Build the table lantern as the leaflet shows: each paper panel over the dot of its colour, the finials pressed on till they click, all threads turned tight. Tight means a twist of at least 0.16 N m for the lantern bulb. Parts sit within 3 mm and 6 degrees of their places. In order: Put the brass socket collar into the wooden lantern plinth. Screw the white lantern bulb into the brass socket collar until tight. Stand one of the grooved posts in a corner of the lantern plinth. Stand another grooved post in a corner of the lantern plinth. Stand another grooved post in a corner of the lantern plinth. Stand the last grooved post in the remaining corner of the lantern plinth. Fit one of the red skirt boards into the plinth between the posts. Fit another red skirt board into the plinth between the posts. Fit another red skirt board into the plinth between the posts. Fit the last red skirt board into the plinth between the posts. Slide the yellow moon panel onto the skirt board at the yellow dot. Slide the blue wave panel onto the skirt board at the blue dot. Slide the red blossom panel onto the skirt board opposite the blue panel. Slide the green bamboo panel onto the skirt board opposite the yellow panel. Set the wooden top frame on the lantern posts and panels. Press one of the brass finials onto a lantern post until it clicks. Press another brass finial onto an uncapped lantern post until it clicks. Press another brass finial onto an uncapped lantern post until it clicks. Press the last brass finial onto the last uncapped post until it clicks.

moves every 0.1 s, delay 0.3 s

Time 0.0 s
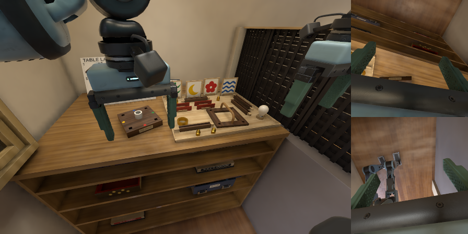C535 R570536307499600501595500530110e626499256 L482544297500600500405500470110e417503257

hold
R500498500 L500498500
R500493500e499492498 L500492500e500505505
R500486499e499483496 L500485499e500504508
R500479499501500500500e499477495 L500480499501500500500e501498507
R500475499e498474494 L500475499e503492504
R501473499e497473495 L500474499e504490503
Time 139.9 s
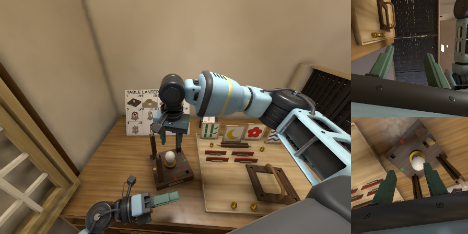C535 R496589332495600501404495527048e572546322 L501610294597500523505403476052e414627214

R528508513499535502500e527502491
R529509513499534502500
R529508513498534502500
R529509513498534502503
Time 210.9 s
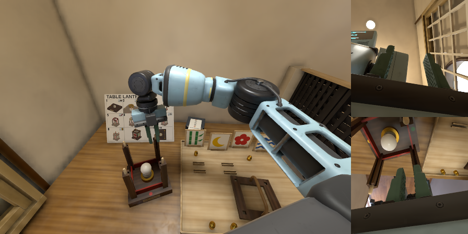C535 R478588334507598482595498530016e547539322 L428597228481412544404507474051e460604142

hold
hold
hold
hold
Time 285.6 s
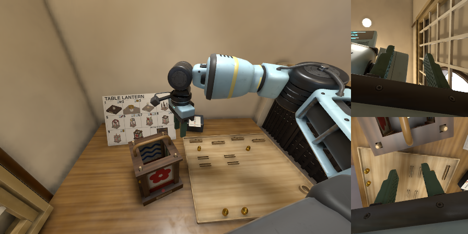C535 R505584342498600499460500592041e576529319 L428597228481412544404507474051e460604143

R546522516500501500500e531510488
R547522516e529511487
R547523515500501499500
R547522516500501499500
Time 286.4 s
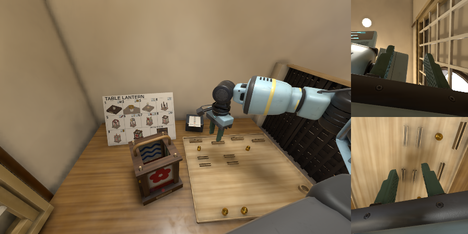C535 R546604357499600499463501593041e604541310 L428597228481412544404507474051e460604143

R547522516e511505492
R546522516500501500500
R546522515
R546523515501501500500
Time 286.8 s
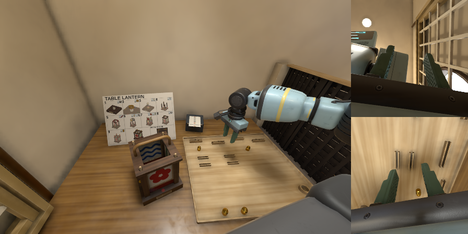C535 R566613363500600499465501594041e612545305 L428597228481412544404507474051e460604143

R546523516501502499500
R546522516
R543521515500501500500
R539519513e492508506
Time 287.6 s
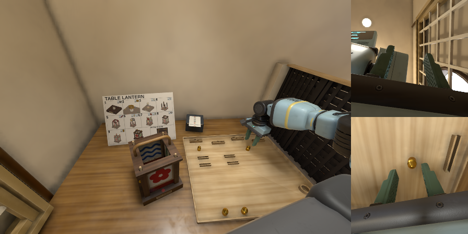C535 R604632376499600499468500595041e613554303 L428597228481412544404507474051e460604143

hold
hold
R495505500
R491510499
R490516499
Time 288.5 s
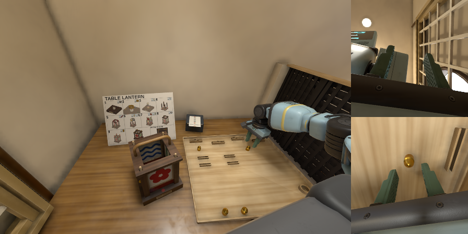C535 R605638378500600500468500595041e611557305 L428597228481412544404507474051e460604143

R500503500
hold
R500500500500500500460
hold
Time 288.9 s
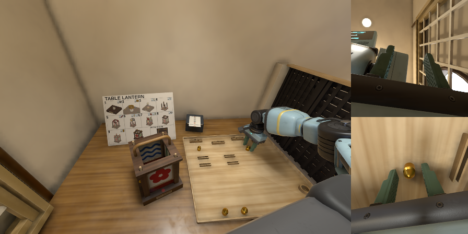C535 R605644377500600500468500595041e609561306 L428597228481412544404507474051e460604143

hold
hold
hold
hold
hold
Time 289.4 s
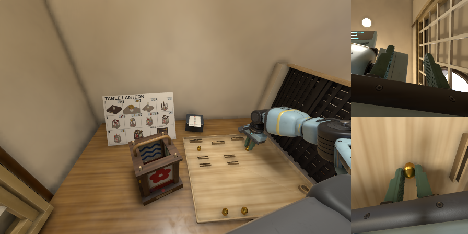C535 R605644377500600500468500595018e609560306 L428597228481412544404507474051e460604143

hold
R500492500
R498483499
R488476495
R477475489e512482492
R467475484500501500500
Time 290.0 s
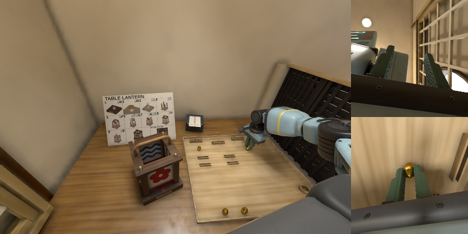C535 R605643377500600500468500595017e609560306 L428597228481412544404507474051e460604143

R461477481500502500500
R458479480
R458479480500501500500
R458478480
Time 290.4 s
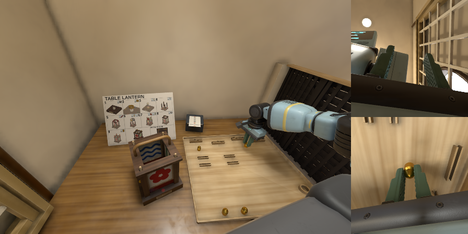C535 R596632373500600500469500595017e614553303 L428597228481412544404507474051e460604143

R458478480499502500500e497489503
R458478480
R458479480500501500500
R458479480500501501500
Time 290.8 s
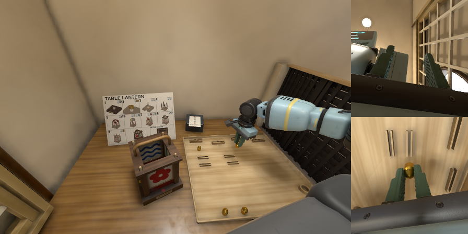C535 R577623364500600501471499596017e617550301 L428597228481412544404507474051e460604143

R458479480
R458478480500501500500e485489511
R457478480500502500500e483487512
R458479480e481488513
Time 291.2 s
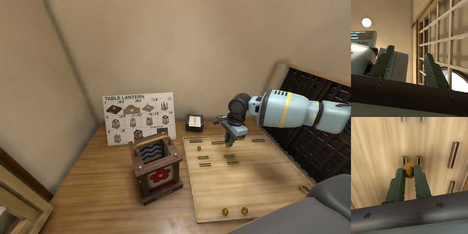C535 R559614355500600500473500596017e614546303 L428597228481412544404507474051e460604143

R458480480e479489514
R458478480500501501500e476488514
R458478480e474488513
R457478480500501500500e471487513
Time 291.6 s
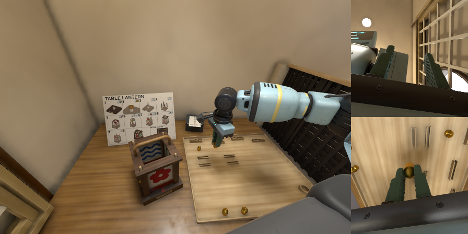C535 R541605346500600500475500597017e607541308 L428597228481412544404507474051e460604143

R457479480500502500500e469486512
R458480480e467486511
R458479480500501501500e466486510
R460484481e466488509
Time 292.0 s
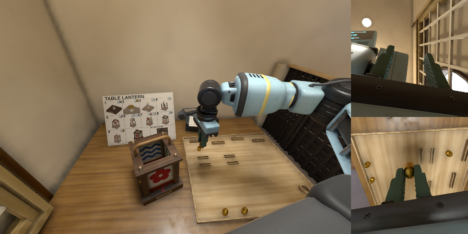C535 R523595338499600500476500597017e595535314 L428597228481412544404507474051e460604143

R463489483500501501500e468491507
R472496486
R482503491500501500500
R491505496
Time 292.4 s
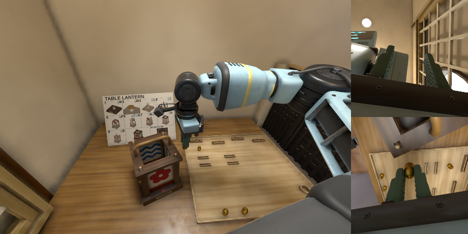C535 R505587329499600500478500598017e581529318 L428597228481412544404507474051e460604143

hold
hold
hold
R501501500
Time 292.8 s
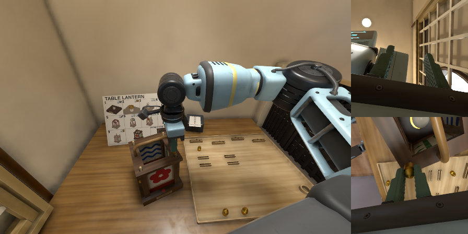C535 R496586324499600500479500598017e573528320 L428597228481412544404507474051e460604143

R503502500
R504503500
R504504500
R504504499
R504504499
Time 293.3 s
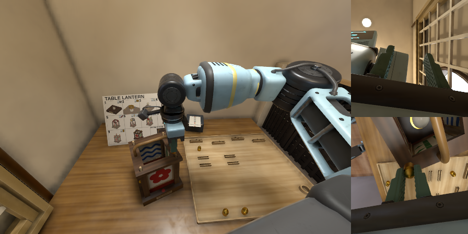C535 R496587324499600500479500598017e573529320 L428597228481412544404507474051e460604143

R503504500
R501505500
R500505500
R500505500
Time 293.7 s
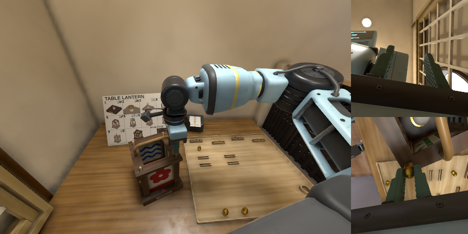C535 R498589324499600500479500598017e575530320 L428597228481412544404507474051e460604143

R500505500
R500506500
R500506500
R500505500
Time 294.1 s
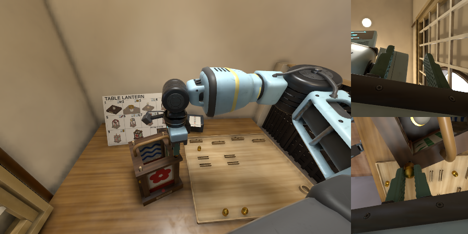C535 R498591324499600500479500598017e575531320 L428597228481412544404507474051e460604143

R500505500
R500506500
R501508500
R501510500499500500500
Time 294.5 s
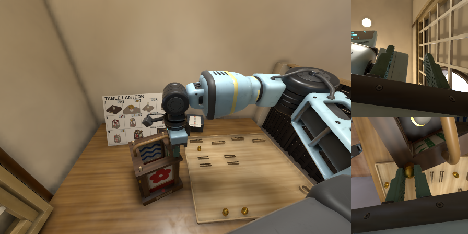C535 R498593324499600500479500598017e575532320 L428597228481412544404507474051e460604143

R501511500
hold
hold
R501505500
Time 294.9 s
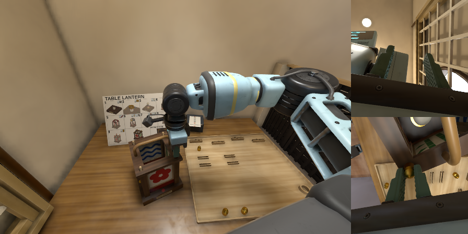C535 R498593325499600500479500598017e575533321 L428597228481412544404507474051e460604143

R501501500
R501500500
R501500500500500500515
hold
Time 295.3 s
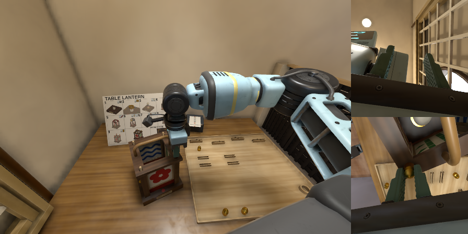C535 R498593324499600500479500598017e575533320 L428597228481412544404507474051e460604143

hold
hold
hold
hold
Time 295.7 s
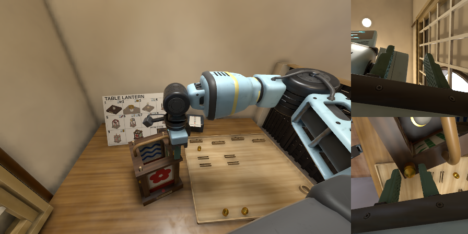C535 R498593324498600500479500598032e575533320 L428597228481412544404507474051e460604143

R500491500e500492498
R501483502500500500504
R510483514500501500500
R519492527499502500506
R525507534499503500500
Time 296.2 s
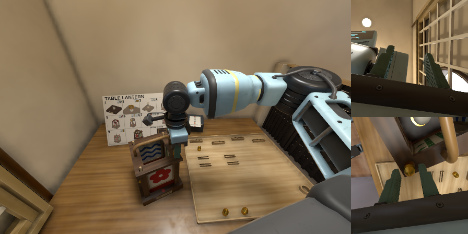C535 R498591324499600500479500598032e575532320 L428597228481412544404507474051e460604143

R526523536500503499500
R525532535500503499500
R524535534e511516499
R524536533501502500500
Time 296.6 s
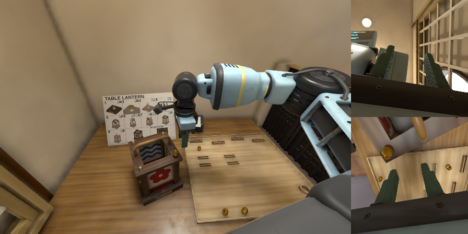C535 R507590336499600499482501598040e581532319 L428597228481412544404507474051e460604143

R524536533501503500503
R524536533500503500500
R523535533500503499500
R523535532500503499500
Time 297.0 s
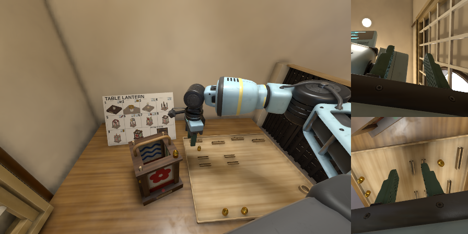C535 R517605351499600500486500599040e586539319 L428597228481412544404507474051e460604143

R523536532501502500500e495516502
R522534531501502500500
R520530528501502500500
R515524521500502500500
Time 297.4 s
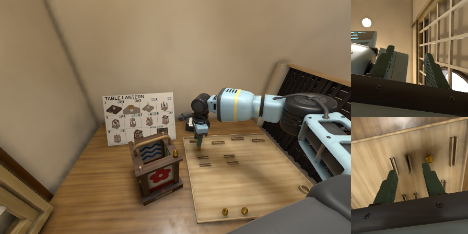C535 R528621365500600499490501600043e586548319 L428597228481412544404507474051e460604143

R510516515
R505508508
hold
hold
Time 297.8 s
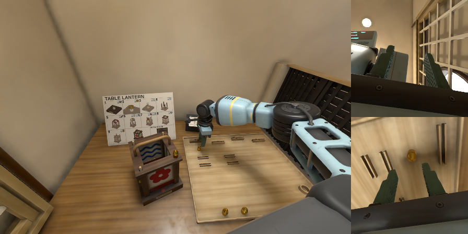C535 R535632376500600499493501600043e582555320 L428597228481412544404507474051e460604143

R500500500
R499501500
R495505500
R491510499
R491515499
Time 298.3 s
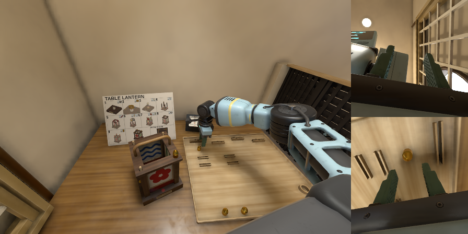C535 R536634378500600500493500600043e581556320 L428597228481412544404507474051e460604143

R494518499
R497518499
R499516500
R499509500
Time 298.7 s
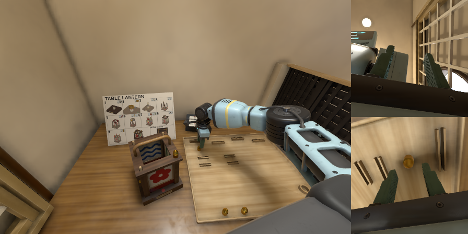C535 R533638378500600499493501600043e579559321 L428597228481412544404507474051e460604143

R500504500
hold
R500500500500501500460
R500500500500501500460
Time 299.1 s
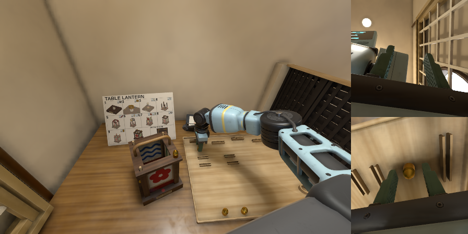C535 R532644377500600499493501600043e576562321 L428597228481412544404507474051e460604143

R500500500500500500464
hold
hold
hold
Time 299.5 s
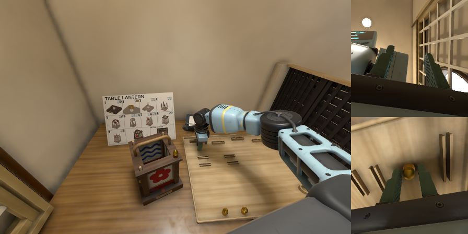C535 R533644377500600500494500600022e576562321 L428597228481412544404507474051e460604143

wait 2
R500492500
R499482499e504486501
R491471497
R483466493500501500500
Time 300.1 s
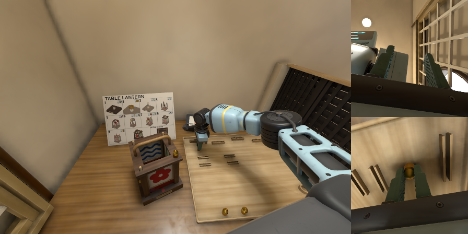C535 R533644377500600500494500600017e576562321 L428597228481412544404507474051e460604143

R476462489500502500500
R472461487500502500500
R469461486500502500500
R468461486500502500500e488479503
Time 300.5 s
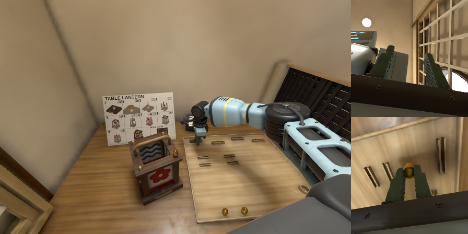C535 R528631375500600500495500600017e578556321 L428597228481412544404507474051e460604143

R468461487500502500500e485478503
R469461486500503500500e484479502
R469460486e483480501
R469460486500502501500e481481500
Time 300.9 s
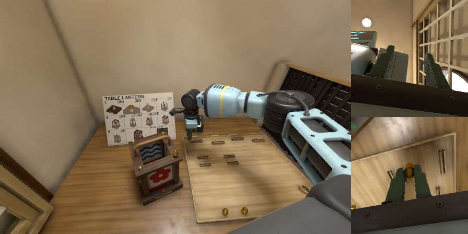C535 R514614369500600500498500600017e575547322 L428597228481412544404507474051e460604143

R469462486499502501500e479482499
R468463486500502500500e476482499
R466473485500503500500e474487499
R466483484e474491499
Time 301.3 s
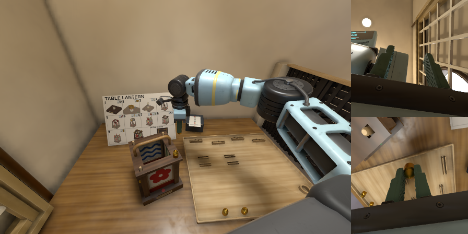C535 R501597363499600500501500600017e567538322 L428597228481412544404507474051e460604143

R471491487500502501500e478494498
R479498490
R489500495
R496501499
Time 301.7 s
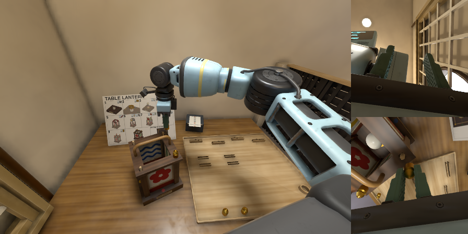C535 R487586356499600500504500600017e557532322 L428597228481412544404507474051e460604143

hold
hold
hold
R502502500
R503503500
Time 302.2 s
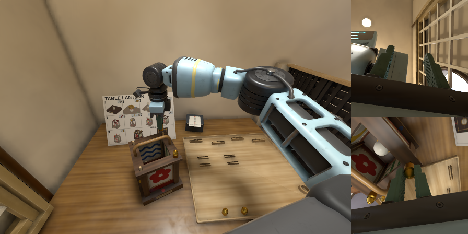C535 R482586355498600500505500600017e552532321 L428597228481412544404507474051e460604143

R504504500
R504504500
R503505500
R502505500
R501505500
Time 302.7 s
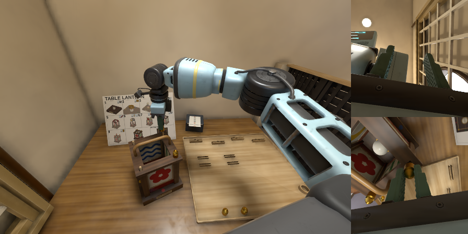C535 R483587355498600500505500600017e553532322 L428597228481412544404507474051e460604143

R501505500
R500505500
R500505500
R500505500
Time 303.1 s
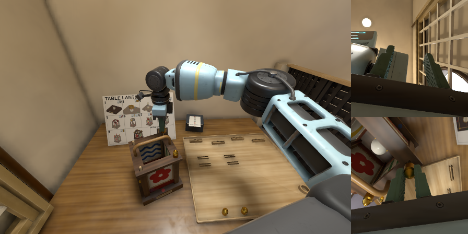C535 R484590355498600500505500600017e554534322 L428597228481412544404507474051e460604143

R500505500
R500505500
R500505500
R500505500
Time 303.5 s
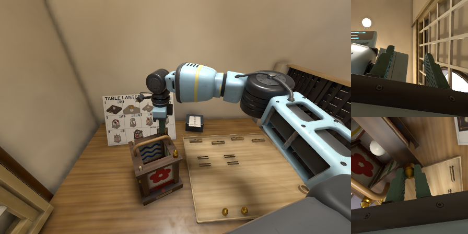C535 R484592355498600500505500600017e555535322 L428597228481412544404507474051e460604143

R500507500
R501509500
R501510500
R501510500
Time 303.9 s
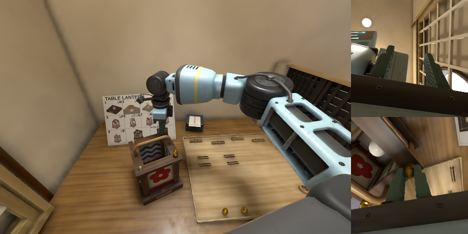C535 R484593355498600500505500600017e555536322 L428597228481412544404507474051e460604143

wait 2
R501506500
R501502500
R501501500
R501501500500500500515
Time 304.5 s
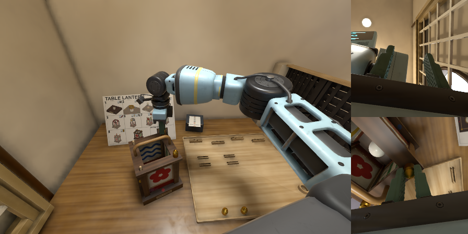C535 R484594355498600500505500600017e554536323 L428597229481412544404507474051e460604144

hold
hold
hold
hold
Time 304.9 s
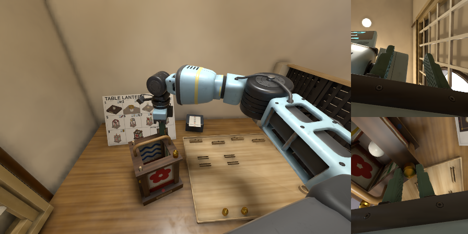C535 R485594355498600500506500600030e555536322 L428597228481412544404507474051e460604143

hold
R500491500
R500480500
R500469500e498482497
R500464500
